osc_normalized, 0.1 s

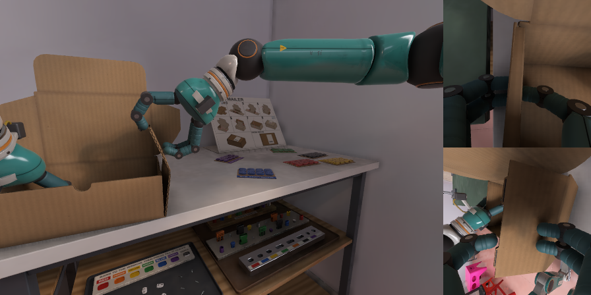R 541 -96 906, 25 73 -64, 13 -68 -72, 46, tips 0 -32 129, 12 31 131, -12 30 130. L 610 101 795, 61 -4 -79, -10 -99 -3, 4, tips 0 10 127, 12 -12 130, -12 -12 130. Base. Camera 174 -44 956, 86 -47 -18, -48 -88 0

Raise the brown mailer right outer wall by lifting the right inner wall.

[-0.011, -0.128, -0.046, -0.006, -0.025, -0.006, 0.28, 0.000, 0.000, 0.000, 0.000, 0.000, 0.000, 0.000, 0.000, 0.000, 0.000, 0.000, 0.000, 0.000, 0.000, 0.000, 1.00, 0.000, 0.000, 0.000, 0.000, 0.000, 0.000, 0.000, 0.000, 0.000, 0.000, 0.000, 0.000]
